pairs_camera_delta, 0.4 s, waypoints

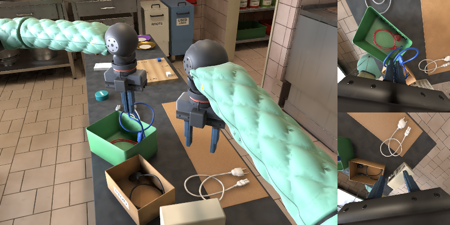R 78 74 665, 2 84 54, 91 21 -35, 50. L -119 -14 839, 2 84 54, 97 12 -22, 4. Camera 645, -2 -84 -54

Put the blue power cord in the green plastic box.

R: position x=+0 y=+0 z=+0 | L: position x=-55 y=+33 z=+85 rotation rx=-0.1 ry=+1.7 rz=+0.9 grip=-4
